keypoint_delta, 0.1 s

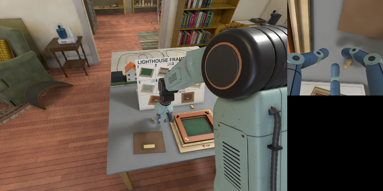R 101 607 394, -2 100 -4, -97 -1 25, 28, tips 0 -22 146, 19 11 147, -19 11 147. Base. Camera 659, 0 72 69, 100 0 0

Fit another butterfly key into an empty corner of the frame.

R467507523508500506501500512t500500500i500500500m500500500 B500500500
